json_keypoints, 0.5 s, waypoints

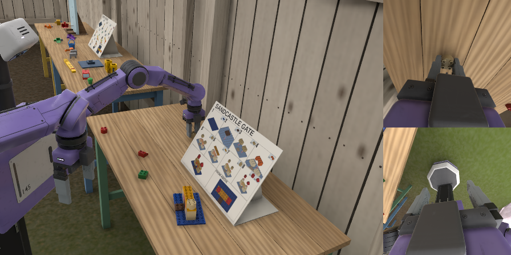R 342 -108 1010, 0 0 -100, 0 -100 0, 94. L 427 689 775, 1 1 -100, -73 -69 -1, 30. Base. Camera 779 -699 1551, -22 86 -46, 96 28 6
{"right": {"points": [341.7, -108.3, 1130.5, 341.6, -51.5, 1010.4, 341.7, -165.5, 1010.6]}, "left": {"points": [426.4, 688.0, 895.1, 408.9, 671.6, 774.9, 445.4, 706.0, 775.3]}, "base": [0.0, 0.0, 0.000]}

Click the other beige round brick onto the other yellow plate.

{"right": {"points": [341.2, -109.5, 1130.5, 341.2, -52.5, 1010.5, 341.3, -166.5, 1010.5]}, "left": {"points": [407.0, 503.9, 940.8, 390.4, 492.4, 820.9, 423.2, 515.7, 820.8]}}
